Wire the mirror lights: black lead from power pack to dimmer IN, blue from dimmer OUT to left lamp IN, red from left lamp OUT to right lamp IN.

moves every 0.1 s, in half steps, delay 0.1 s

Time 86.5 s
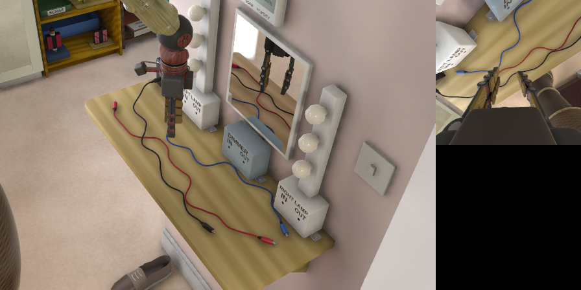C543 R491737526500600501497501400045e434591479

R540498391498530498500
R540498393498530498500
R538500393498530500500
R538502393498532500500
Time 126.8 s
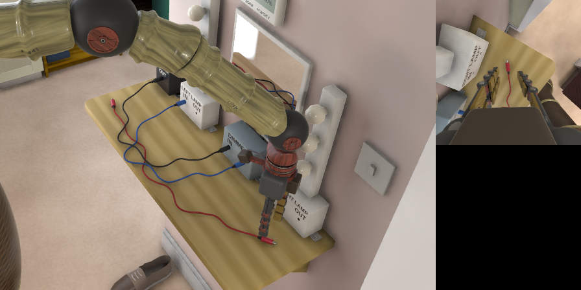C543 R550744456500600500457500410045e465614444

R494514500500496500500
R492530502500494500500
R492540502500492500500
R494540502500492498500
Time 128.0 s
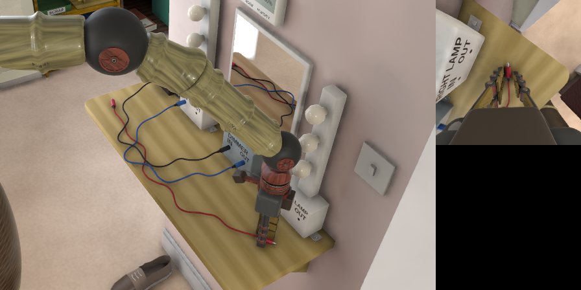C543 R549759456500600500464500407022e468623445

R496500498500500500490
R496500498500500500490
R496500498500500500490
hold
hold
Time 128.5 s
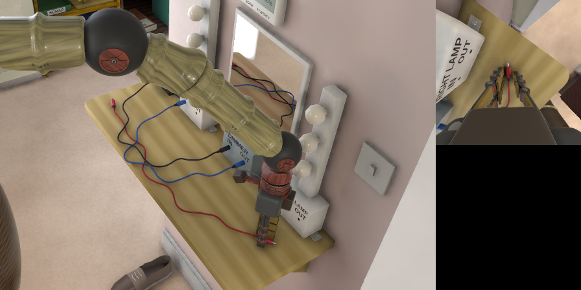C543 R549759456500600500464500407022e468623445

hold
R496498500500500498483
hold
hold
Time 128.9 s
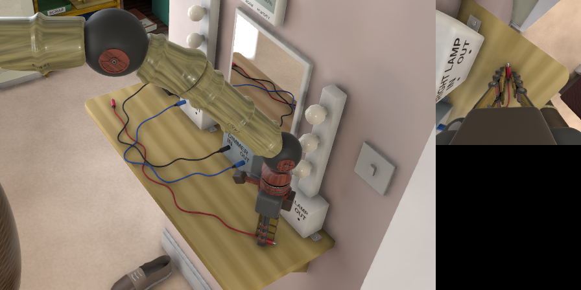C543 R549759456500600500464500407012e468623445

hold
hold
R494494498
R492490496
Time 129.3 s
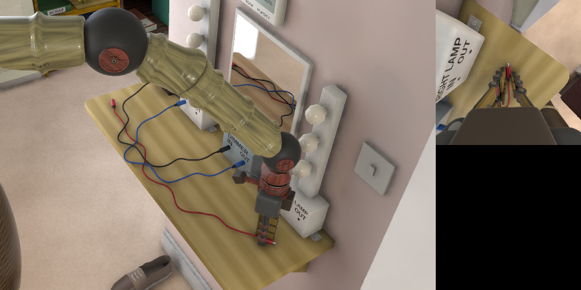C543 R549759456500600500464500407011e468623445

R490480494496492502500
R486472490490482504500
R480466488484474504500
R476460488482470504500
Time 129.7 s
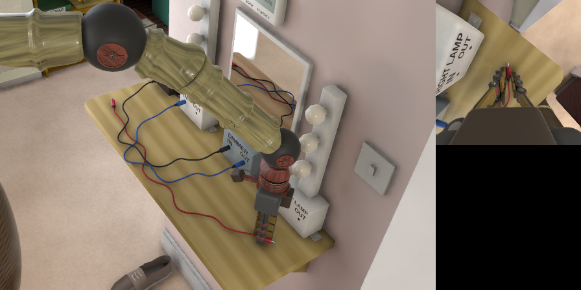C543 R548757455499600498468498405011e467620445

R474454489482468502500
R472454493482468502500
R472466511480468502500
R479482530480470500500
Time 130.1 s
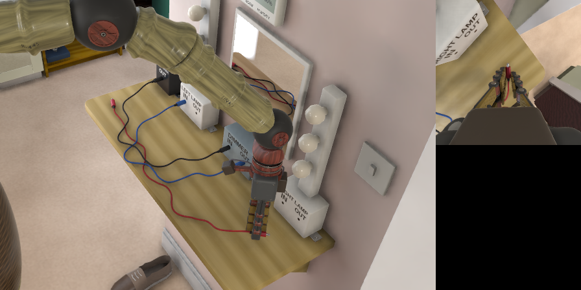C543 R543748453500599484493484402011e463613449

R493498544480470498500
R505510548482468498500
R517514544482468496500
R525510540484468494500
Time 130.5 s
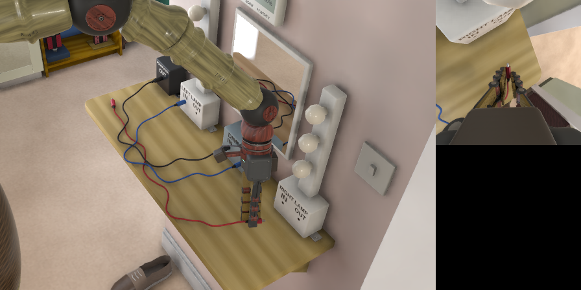C543 R541747460504596472513471405011e461613459

R527504533486468496500
R527500527490468496500
R524498520496468496500
R520496516500468498500
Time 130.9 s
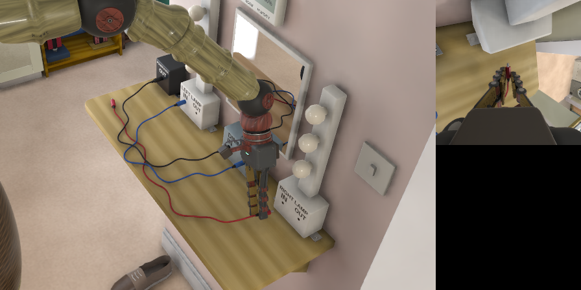C543 R548750469515591463536460416011e461619466

R512496512502474498500
R506496508500484498500
R500496502500492500500
hold
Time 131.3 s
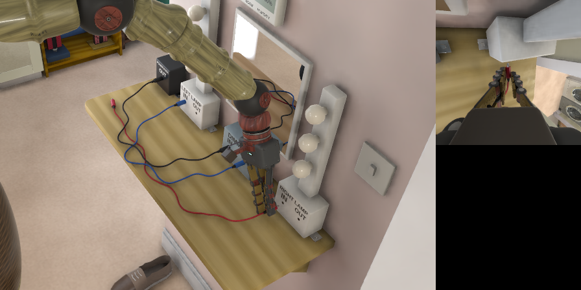C543 R551750471523591466551459424011e460618466

hold
hold
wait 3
R496494498
hold
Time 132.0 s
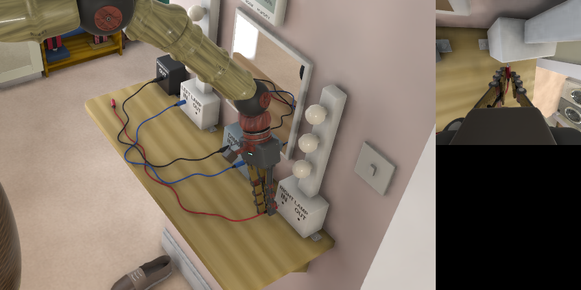C543 R551750471523591467552459425011e460618466

hold
hold
R502496504500498500500
R508496510
R508496510
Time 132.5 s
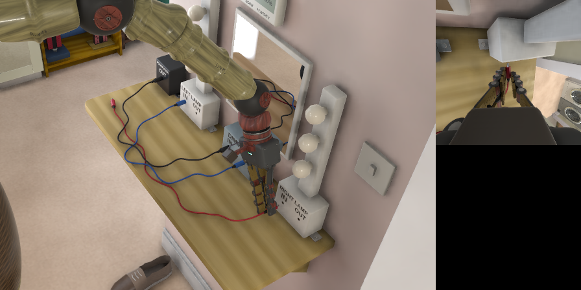C543 R552750471523591467552459425011e461618466

R508496508
R510494510500498498500
R512492512502498498500
R512490512502498496500
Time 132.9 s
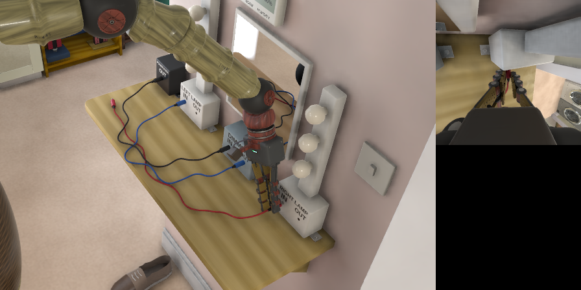C543 R554750473523591467553459426011e462620467

R514490514
R516488516
R518488516504498494500
R518486516
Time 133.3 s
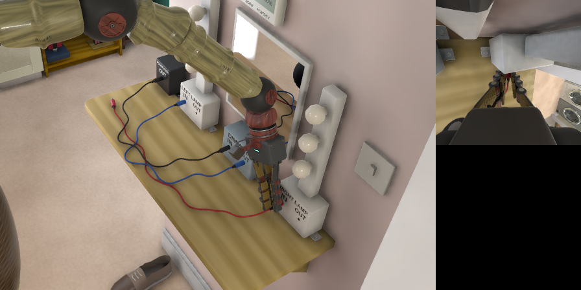C543 R555750474523591466553459426011e462622468

R514486514504496494500
hold
hold
R504490506502498498500
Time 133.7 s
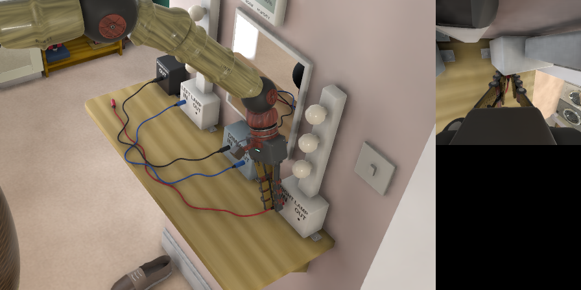C543 R556750475523591467553459426011e463623468

R496494498500500500500
R492496494
R490496494500500500500
hold
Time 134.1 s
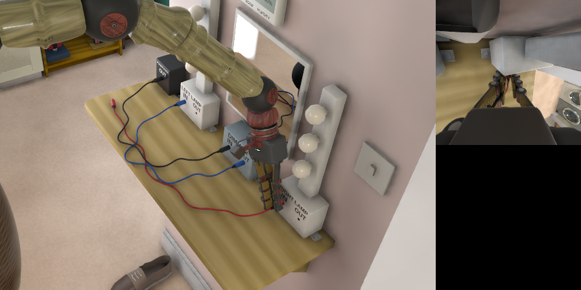C543 R556750475523591466553459426011e462622468

hold
hold
R494496498500500500500
R496494500500500498517
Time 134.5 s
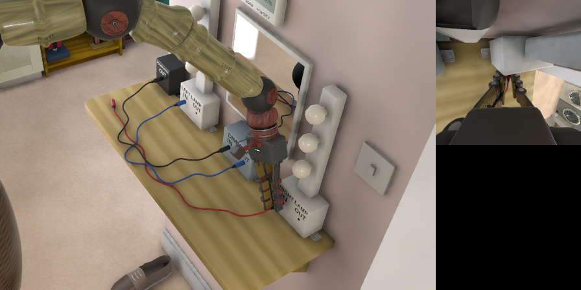C543 R556750475523591466553459426011e462621467

hold
R494494498500500500500
hold
hold
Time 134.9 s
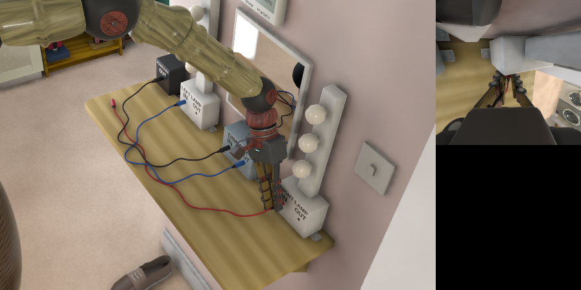C543 R556750475524591466553459426011e462621468

hold
R492492498
R486484502
R472472509500498500500
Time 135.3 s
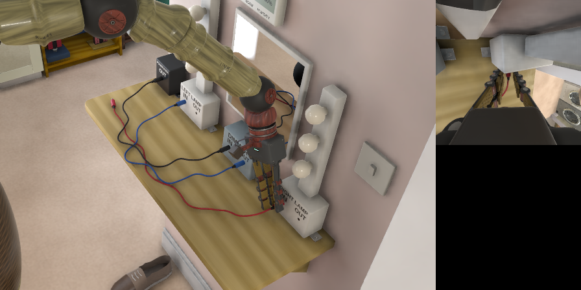C543 R555749474524591466553459426027e462620467

R449460527500490500500
R427456547500482500517
R413462562500478500500
R411472570500476500500
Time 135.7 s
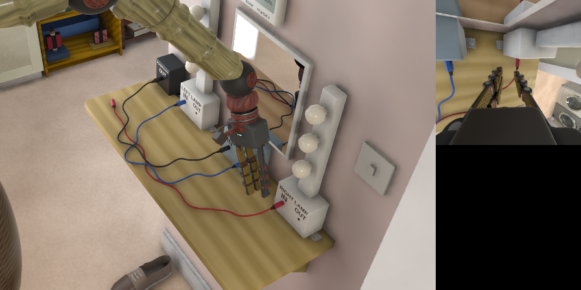C543 R543742482527591469560459431028e454610470

R413482574500476502500
R415486574502476504500
R415488576504476508500
R415488576506474510500
